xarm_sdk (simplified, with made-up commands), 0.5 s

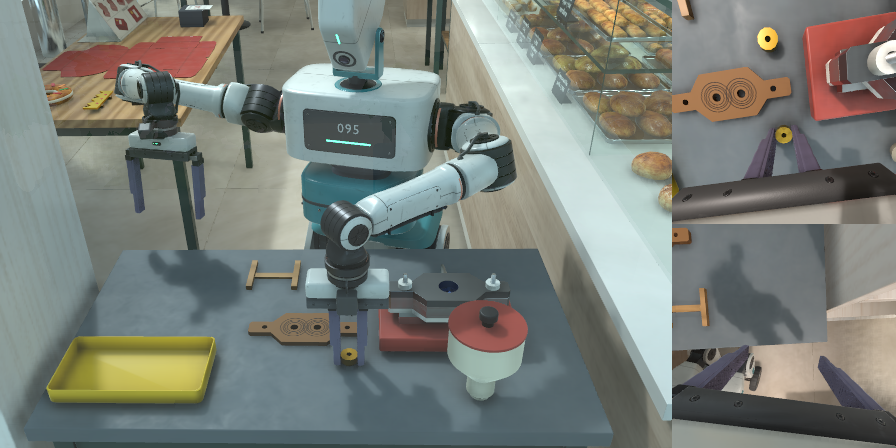R 343 -340 94, 14 1 -99, 8 -100 0, 128. L 587 131 16, 0 0 -100, -26 97 0, 28. Base. Camera 1384 386 788, -81 -27 -52, -31 95 -3
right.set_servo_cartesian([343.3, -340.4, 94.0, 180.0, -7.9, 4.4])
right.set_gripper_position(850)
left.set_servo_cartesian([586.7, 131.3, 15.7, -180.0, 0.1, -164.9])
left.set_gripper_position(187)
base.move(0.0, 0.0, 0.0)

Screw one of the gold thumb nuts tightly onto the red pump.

left.set_servo_cartesian([583.2, 137.0, 58.2, -180.0, 0.0, -163.9])
left.set_gripper_position(109)
base.move(-0.1, 0.0, 0.0)
